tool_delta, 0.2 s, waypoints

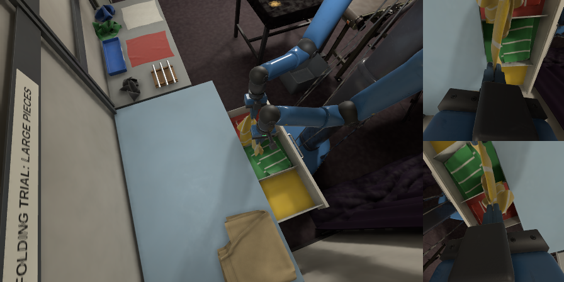R 173 854 514, 3 97 -25, -99 0 -10, 3. L 188 857 380, 1 100 -1, 99 -1 10, 6. Base. Camera 1826, -4 91 41, 100 4 0

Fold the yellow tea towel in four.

R504500501500499500503 L496501501501501500494 B510483491
